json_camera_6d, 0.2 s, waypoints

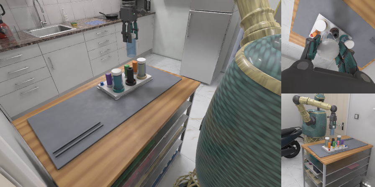R -55 -306 822, 2 80 60, -47 54 -70, 54. Base. Camera 546, -2 -80 -60
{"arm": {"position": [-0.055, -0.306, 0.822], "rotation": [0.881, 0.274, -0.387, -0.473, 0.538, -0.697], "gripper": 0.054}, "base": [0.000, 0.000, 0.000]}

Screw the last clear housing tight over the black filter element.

{"arm": {"position": [-0.065, -0.245, 0.815], "rotation": [0.930, 0.208, -0.303, -0.367, 0.563, -0.740], "gripper": 0.045}, "base": [0.000, 0.000, 0.000]}
